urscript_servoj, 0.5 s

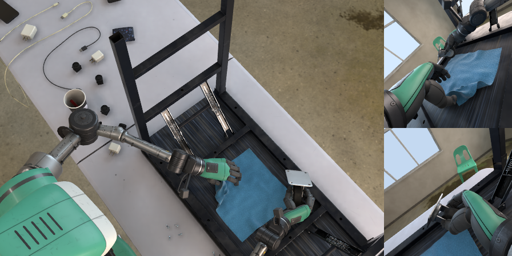R joints 56 33 -35 71 25 -24 97, 793 -229 817, 63 67 -39, 73 -68 0, 32, tips 14 22 124, 18 69 125, 4 69 125, -13 68 122, -28 64 109. L joints 85 30 -82 94 42 -38 37, 624 -57 800, 26 -22 -94, -70 62 -34, 50, tips 15 -14 124, 21 -79 125, 4 -79 125, -13 -80 121, -28 -82 109. Torso joints 144. Camera 247 -386 2340, 24 33 -91, 79 -61 -2
servoj([0.9726, 0.5721, -0.6053, 1.2436, 0.4381, -0.4208, 1.6932]) # right
rq_move(171) # right
set_thumb([0.014, 0.022, 0.124]) # right
set_index([0.018, 0.069, 0.125]) # right
set_middle([0.004, 0.069, 0.125]) # right
set_ring([-0.013, 0.068, 0.122]) # right
set_little([-0.028, 0.064, 0.109]) # right
servoj([1.4875, 0.5272, -1.4343, 1.6480, 0.7395, -0.6655, 0.6450]) # left
rq_move(121) # left
set_thumb([0.015, -0.014, 0.124]) # left
set_index([0.021, -0.079, 0.125]) # left
set_middle([0.004, -0.079, 0.125]) # left
set_ring([-0.013, -0.080, 0.121]) # left
set_little([-0.028, -0.082, 0.109]) # left
set_torso([0.144])

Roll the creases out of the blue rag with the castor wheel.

servoj([0.9714, 0.5717, -0.6056, 1.2417, 0.4380, -0.4183, 1.6930]) # right
rq_move(210) # right
set_thumb([0.017, 0.069, 0.102]) # right
set_index([0.020, 0.041, 0.114]) # right
set_middle([0.005, 0.054, 0.119]) # right
set_ring([-0.012, 0.060, 0.119]) # right
set_little([-0.027, 0.064, 0.109]) # right
servoj([1.4608, 0.5227, -1.4464, 1.6398, 0.6941, -0.6486, 0.6681]) # left
rq_move(120) # left
set_index([0.021, -0.080, 0.125]) # left
set_middle([0.004, -0.080, 0.125]) # left
